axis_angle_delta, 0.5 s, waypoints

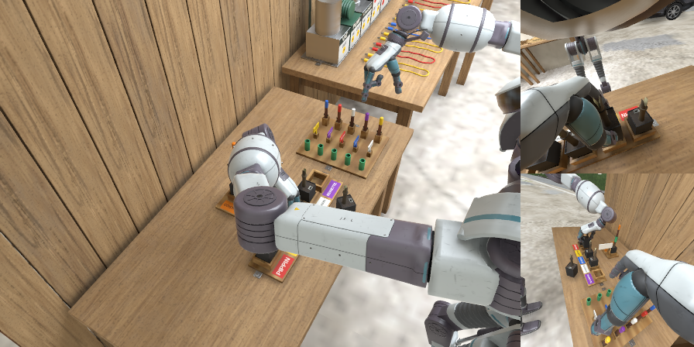R 548 -461 291, -26 22 -94, 65 76 0, 74, tips 22 -6 153, 21 122 155, 8 54 93. L 636 69 128, -1 34 -94, 100 6 1, 44, tips 22 -23 153, 30 -88 155, 5 -88 155. Base. Camera 150 735 1242, 42 -52 -74, -82 -57 -7

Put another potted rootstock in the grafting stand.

right position: 0.0 0.0 0.0; gripper: 7.3; thumb: 0.0 0.0 0.0; index: 0.0 0.0 0.0; middle: 0.0 0.0 0.0
left position: -0.4 -0.2 -4.0; rotation: -0.31 -0.95 0.07 0.1; gripper: 3.0; thumb: 0.2 -2.4 -0.5; index: 0.0 1.6 -0.3; middle: 0.0 0.9 -0.3
base: 0.0 0.0 0.0
